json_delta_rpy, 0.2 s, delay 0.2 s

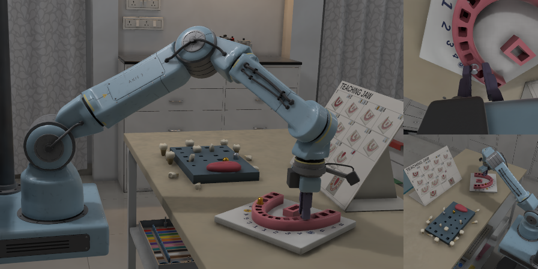R 580 -302 57, 0 1 -100, 21 98 1, 20. Base. Camera 41 -1372 494, 26 94 -23, 96 -26 3

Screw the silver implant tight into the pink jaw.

{"arm": {"position": {"x": 2.3, "y": 1.3, "z": 0.1}, "rotation": {"roll": -0.2, "pitch": 0.0, "yaw": 22.4}}}
